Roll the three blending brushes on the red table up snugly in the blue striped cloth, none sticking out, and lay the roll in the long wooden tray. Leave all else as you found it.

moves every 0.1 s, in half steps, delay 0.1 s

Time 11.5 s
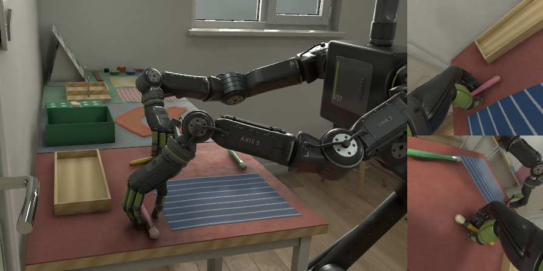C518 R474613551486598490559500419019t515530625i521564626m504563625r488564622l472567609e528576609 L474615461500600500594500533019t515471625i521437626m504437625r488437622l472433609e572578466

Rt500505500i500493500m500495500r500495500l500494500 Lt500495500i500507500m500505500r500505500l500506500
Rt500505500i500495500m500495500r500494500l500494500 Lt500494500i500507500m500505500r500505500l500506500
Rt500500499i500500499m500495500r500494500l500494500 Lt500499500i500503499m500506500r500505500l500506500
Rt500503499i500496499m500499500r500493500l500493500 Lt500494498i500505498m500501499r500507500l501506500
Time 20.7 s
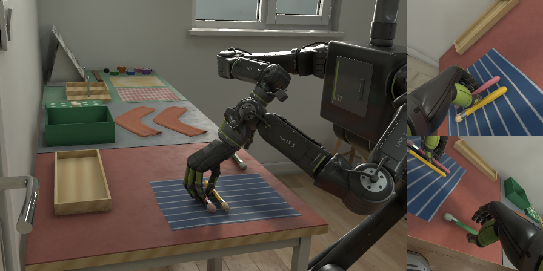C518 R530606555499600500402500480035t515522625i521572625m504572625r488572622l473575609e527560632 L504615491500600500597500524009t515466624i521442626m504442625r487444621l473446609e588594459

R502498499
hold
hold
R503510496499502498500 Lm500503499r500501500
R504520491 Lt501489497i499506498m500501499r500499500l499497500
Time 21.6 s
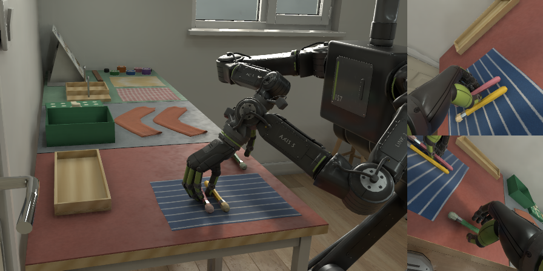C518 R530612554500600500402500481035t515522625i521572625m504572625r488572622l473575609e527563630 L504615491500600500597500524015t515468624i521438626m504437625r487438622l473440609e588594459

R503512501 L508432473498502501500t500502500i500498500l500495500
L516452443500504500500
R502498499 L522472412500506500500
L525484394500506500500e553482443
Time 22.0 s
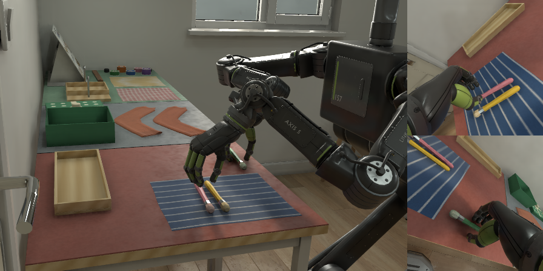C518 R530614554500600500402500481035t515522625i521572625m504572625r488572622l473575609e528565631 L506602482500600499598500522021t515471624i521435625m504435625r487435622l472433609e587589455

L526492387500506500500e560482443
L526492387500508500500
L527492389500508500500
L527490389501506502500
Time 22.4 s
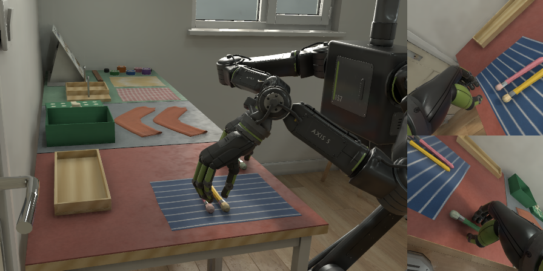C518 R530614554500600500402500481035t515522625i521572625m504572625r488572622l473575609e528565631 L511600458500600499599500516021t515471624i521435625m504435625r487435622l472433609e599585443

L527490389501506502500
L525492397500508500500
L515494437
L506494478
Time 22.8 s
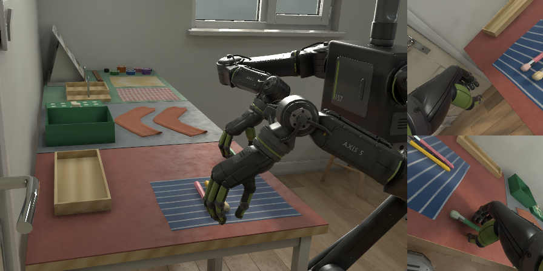C518 R530614554500600500402500481035t515522625i521572625m504572625r488572622l473575609e528565631 L516599435500600500599500511021t515471624i521435625m504435625r487435622l472433609e609581437

L501496502
hold
hold
hold
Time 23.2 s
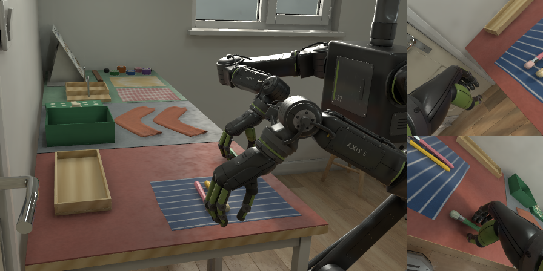C518 R530614554500600500402500481035t515522625i521572625m504572625r488572622l473575609e528565631 L517599434499600500599501511021t515471624i521435625m504435625r487435622l472433609e610580436

hold
L500498504
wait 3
R501502502
R501504502
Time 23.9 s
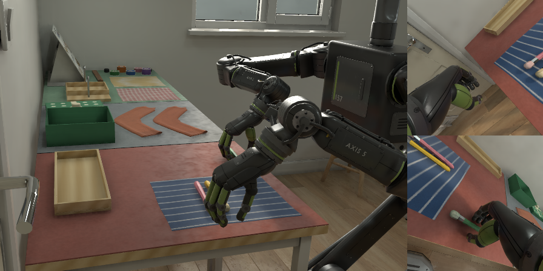C518 R530614554500600500402500481035t515522625i521572625m504572625r488572622l473575609e528565630 L517599434499600500599501511021t515471624i521435625m504435625r487435622l472433609e610581436

R501504502
Ri501501500
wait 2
R502502503t500506499i500497500m500495500r500495500l500494500
R502500503
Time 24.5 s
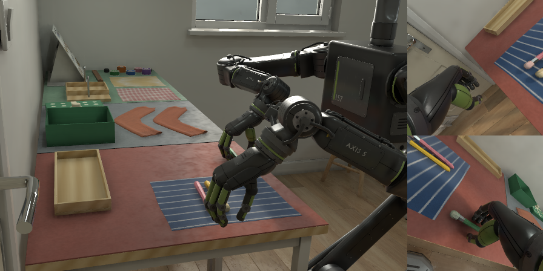C518 R530614553500600500402500481035t515521625i521571625m504572625r488572622l473574609e528565630 L517599434499600500599501511021t515471624i521435625m504435625r487435622l472433609e610581436

Rt500505500i500496500m500495500r500495500l500495500
Rt500503500i500496500m500495500r500495500l500495500
Rt500502500i500496500m500495500r500495500l500495500
Rt499503500i500496500m500495500r500495500l500496500
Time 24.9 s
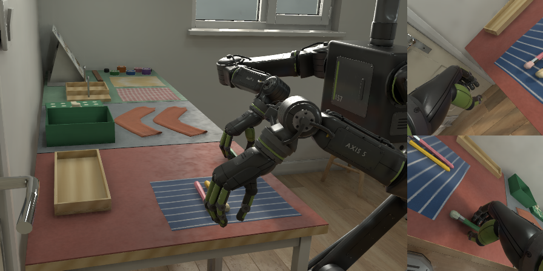C518 R530614554500600500402500481024t516528624i521568625m504565625r488565622l472567609e528565631 L516599434499600500599501511021t515471624i521435625m504435625r487435622l472433609e610581436

Rt499503500i500496500m500495500r500495500l500496500
Rt500503500i500496500m500495500r500495500l500496500
Rt500504500i500496500m500495500r500495500l500496500
Rt500504500i500495500m500495500r500495500l500496500
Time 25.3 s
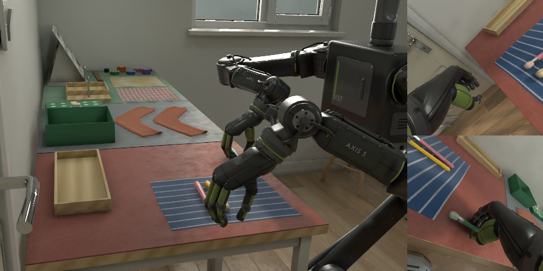C518 R530614554500600500402500481016t515531624i521564625m504559625r488559622l472561609e528565631 L517599434499600500599501511021t515471624i521435625m504435625r487435622l472433609e610581436

Rt500499500i500495500m500499500r500495500l500496500
Ri500495500l500496500
Ri500495500r500500499l500496500
Ri500495500l500496500
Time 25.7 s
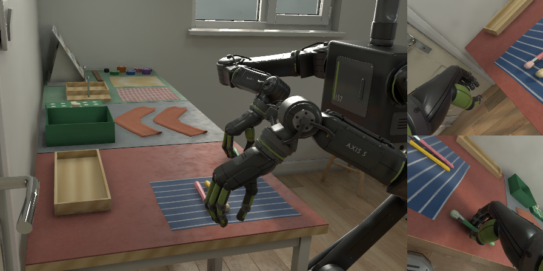C518 R530614554500600500402500481013t515530624i521559626m504557625r488554622l472556609e528565631 L517599434499600500599501511021t515471624i521435625m504435625r487435622l472433609e610581436

Ri500494500
Rt500504499i500498499m500499499
Rt501510498i499496498m500497499
R501496502t501515496i499494497m500496499r500499500
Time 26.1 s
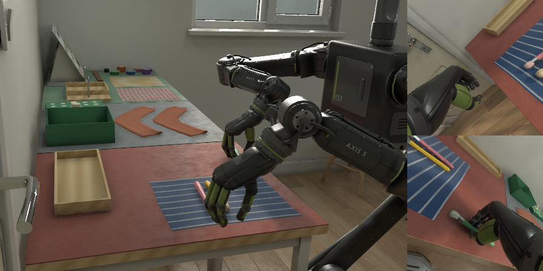C518 R530614554500600500402500481011t515530624i521556626m504557625r488555621l472553609e528565631 L517599434499600500599501511021t515471624i521435625m504435625r487435622l472433609e610581436

R501464502t502515496i499493497
R498430497i499491497m501495498l500499500e492460493
R486432471498496501500t501514496e488456475
R472456442500494500500
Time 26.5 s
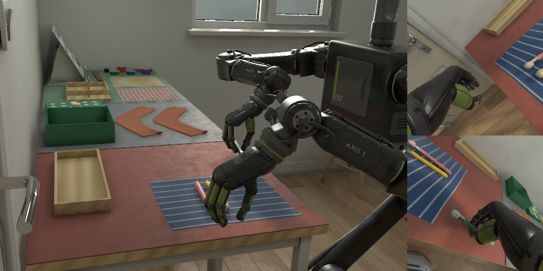C518 R530605553500600500402500481009t515533624i521556626m504556625r488555621l472553609e527561630 L516599434499600500599501511021t515471624i521435625m504435625r487435622l472433609e610581436

R458480416500492500500r500499500
R449492400500490500500
R448498394498490501500
R448498394499490503500e498494414
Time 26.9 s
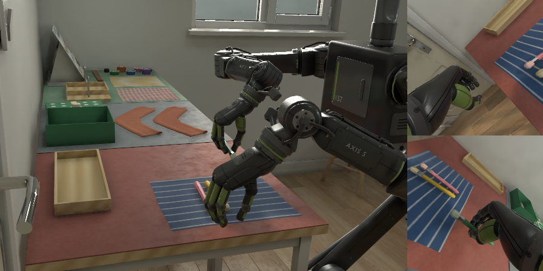C518 R520601533501600500403501474009t515532624i520556626m504556625r488555622l472552609e524557617 L516599434499600500599501511021t515471624i521435625m504435625r487435622l472433609e610581436

R449498396499488503500e502492418
R448498394498488501500e508494413
R446498395497490502500e514496410
R447500397497490504500
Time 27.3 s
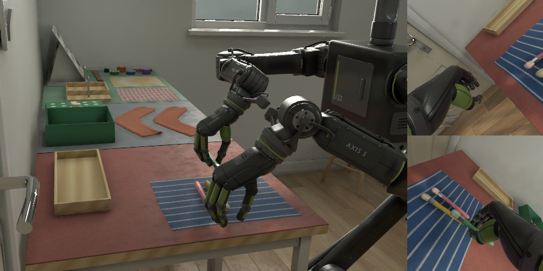C518 R509601510501600501406501467009t515532624i520556626m504556625r488555622l472552609e525556598 L517599434499600500599501511021t515471624i521435625m504435625r487435622l472433609e610580436

R453508407497490504500
R460518421
R469534441498496501500 L502496503
R478544460
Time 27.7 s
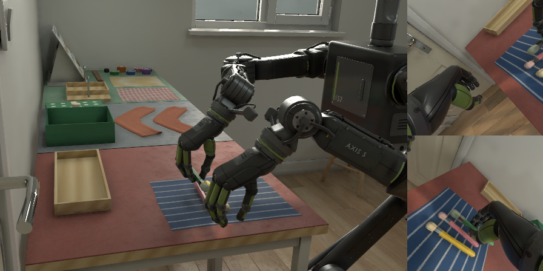C518 R499604490501600500408501461009t515533624i520556626m504556625r488555622l472552609e530557579 L516599434499600500599501511021t515471624i521435625m504435625r487435622l472433609e610581436

R487546480
R495538491
R499520498
R501506502499500503500
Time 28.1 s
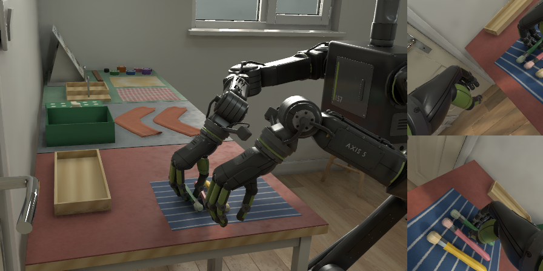C518 R497613485501600500408501460009t515532624i520556626m504556625r488555622l472552609e534562572 L517599434499600500599501511021t515471624i521435625m504435625r487435622l472433609e610581436

hold
hold
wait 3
R501496506
hold
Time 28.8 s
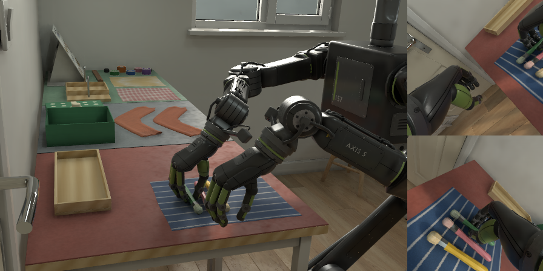C518 R497614485500600500408500461009t515532624i520556626m504556625r488555622l472552609e534562572 L517599434499600500599501511021t515471624i521435625m504435625r487435622l472433609e610581436

hold
R503498501
hold
Rt500507499i500495499m500497499 Lt500507500i500493500m500493500r500492500l500492500
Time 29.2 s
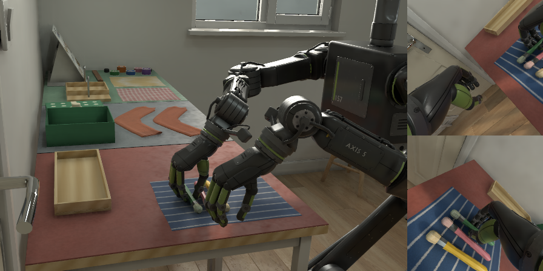C518 R497613486500600500408500461009t515532624i520556626m504556625r488555622l472552609e534562572 L517599434499600500599501511021t515471624i521435625m504435625r487435622l472433609e610581436

Rt501500500i500499500m500499500
Rt500498500i500502500m500502500r500502500l500502500 Lr500494500
Rt500496500i500504500m500505500r500505500l500505500
Rt500495500i500511500m500509500r500509500l500510500
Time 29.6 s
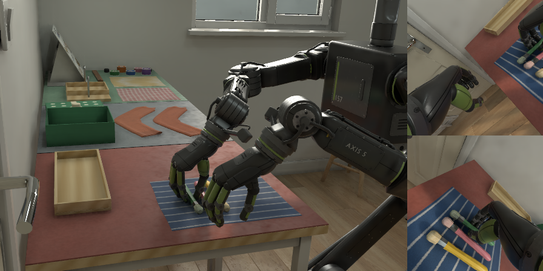C518 R497613486500600500408500461012t516530625i520557626m504556626r488555621l472552609e534562572 L517599434499600500599501511034t515478624i521428625m504429625r487428622l472426610e610581436

Rt500496500i500508500m500507500r500509500l500512500
Rt500501500i500504499
Rl500506500
R498480505i500499500
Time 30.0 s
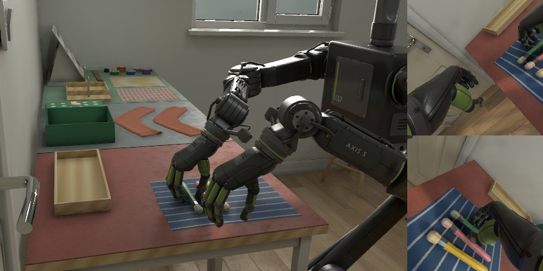C518 R497614486500600500408500461024t515526625i520566626m504565625r488565621l472565609e534562572 L517599434499600500599501511035t515478624i521428625m504428625r487427622l472425609e610581436

R493452513e492472511
R477446536500498500500e481466531 L483502523
R451470569501496497500 L453514559501500497500
R434494592500494496500 L429522586
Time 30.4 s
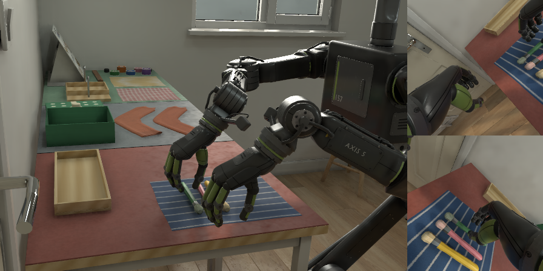C518 R495606489500600500408500460021t515529625i520565626m504565625r488565621l472567609e531558576 L515599435499600500599501511035t515478624i521428625m504428625r487427622l472425609e608581437

R428500600500492496500 L424522593501500497500
R447500578 L431520585499500498500
R479496537 L442518572
L463512548
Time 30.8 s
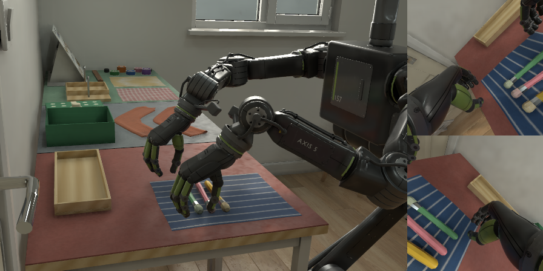C518 R480606508502600500410502456021t515529625i520565626m504565625r488565621l472567609e526559592 L499605454502600501599498511035t515478624i521428625m504428625r487427622l472425609e592583447

L485504522
hold
hold
hold
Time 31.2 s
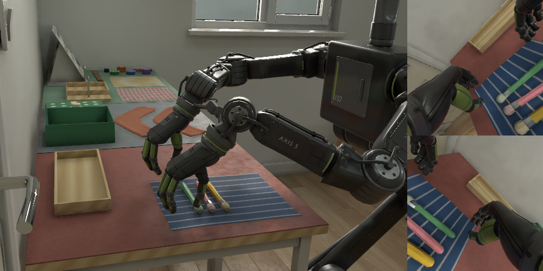C518 R480606508502600500410502456021t515529625i520565626m504565625r488565621l472567609e526559593 L494607460502600500599498511035t515478624i521428625m504428625r487427622l472425609e587584451

R501512502501498502500t500493500i501507500m500507500r500507500l501507500 L498512505500498500500
R503526501503496501500 L497526506
R503530501 L498530505
R502526503l500502500 L500528504
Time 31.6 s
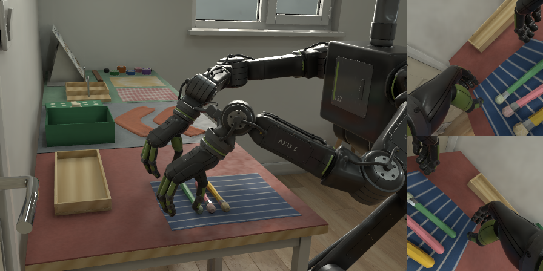C518 R480608508501600501411502455031t515524625i521570626m504570625r488571622l473573609e526560592 L494610460502600501599498512035t515478624i521428625m504428625r487427622l472425609e588585452

R502524503 L502526503
R502522503e502506499 L502524503
R501514502 L501514502
R504510503i500501500
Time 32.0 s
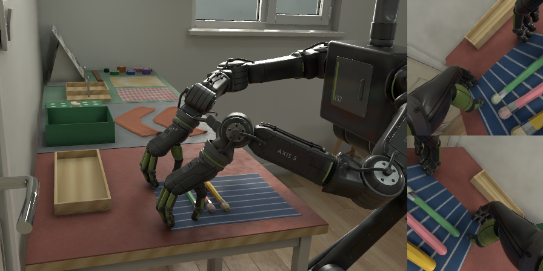C518 R480613508501600501411502454035t515522625i521571626m504572625r488572622l473575609e526562592 L493615461502600500599498512034t515478624i521428625m504429625r487427622l472425609e589588453

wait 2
Ri500501500 Lm500498500
Rm500501500 Lm500498501
Rt500506500i500496500m500496500r500495500l500495500 L504506503t500495500i500504500m500503501r500505500l500504500
R507508505 L506506503
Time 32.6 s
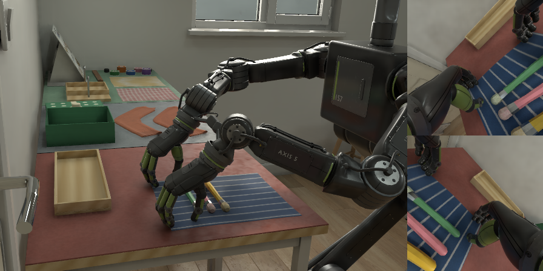C518 R480614508501600501411501454035t515522625i521571625m504571625r488572622l473574609e526562592 L493615461501600500599499512034t515478624i521429625m504429625r487427622l472425609e589588453

R510508506m500496500r500495500l500495500 L511508503i500504500m500505500r500505500l500505500
R510508506t500506500i500496500m500495500r500495500l500495500 L512508505t500496500i500504500m500505500r500505500l500505500
R510508506i500496500r500495500l500495500 L512506505t500496500i500504500m500504500r500505500l500505500
R510508506t500505500i500496500m500495500r500495500l500495500 L511506503i500504500m500504500r500505500l500506500
